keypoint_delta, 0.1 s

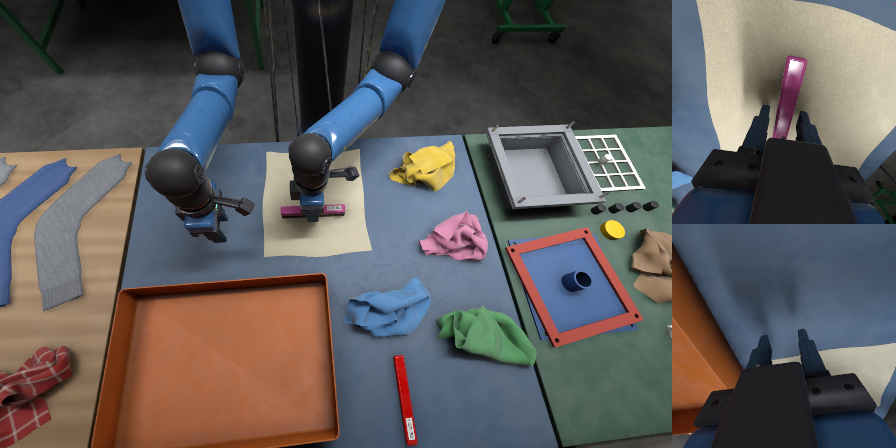R -222 632 249, 0 100 0, -8 0 100, 40. L -21 673 321, 0 100 0, -7 0 100, 40. Base. Camera 704, 5 92 39, 100 -6 0

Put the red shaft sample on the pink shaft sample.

R500500500500500500500500500 L501491500 B500500500
